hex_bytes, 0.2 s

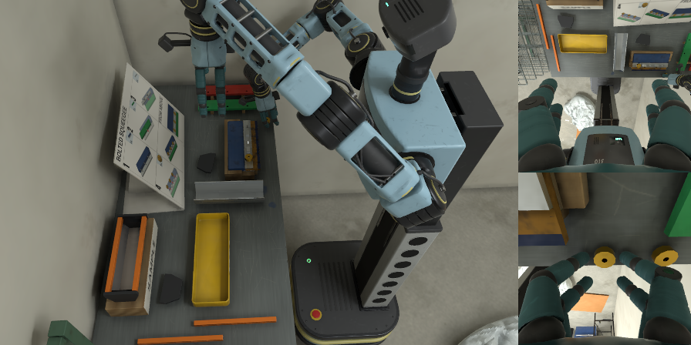R 55 1104 1093, 26 97 2, -5 -1 100, 36, tips 19 -26 131, 19 26 131, -19 24 131, -19 -24 131. L -91 581 662, 0 100 0, -5 0 100, 112, tips 19 66 131, 19 -66 131, -19 -66 131, -19 66 131. Base. Camera 1125, 1 80 61, 100 -1 0

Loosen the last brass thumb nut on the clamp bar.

7CD80673F800800800AF38008008008008008008008008008007F4800800800800800800800000800800800800800800800800800800800800800800800
